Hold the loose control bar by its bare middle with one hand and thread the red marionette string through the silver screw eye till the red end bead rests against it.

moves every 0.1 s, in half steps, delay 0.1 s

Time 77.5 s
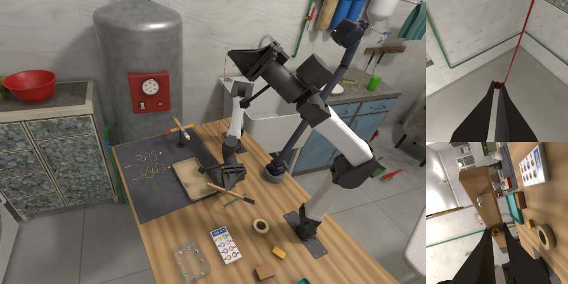C540 R526686393516514402506599515017 L511556403423452541453500412008

hold
hold
hold
hold
hold
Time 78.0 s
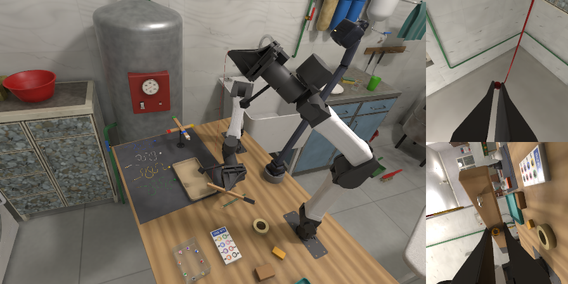C540 R526686393516514402506599515017 L511556403423452541453500412008

hold
hold
hold
hold
hold
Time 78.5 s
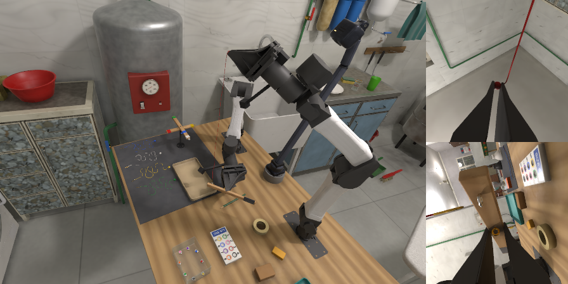C540 R526686393516514402506599515017 L511556403423452541453500412008

hold
hold
hold
hold
hold
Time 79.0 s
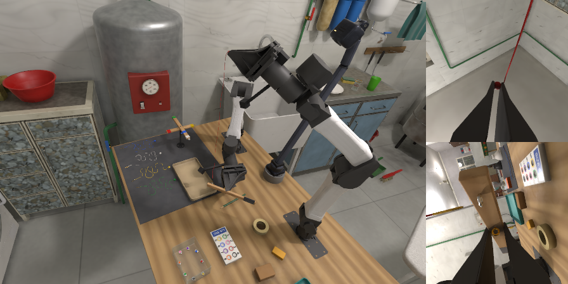C540 R526686393516514402506599515017 L511556403423452541453500412008

hold
hold
hold
hold
hold
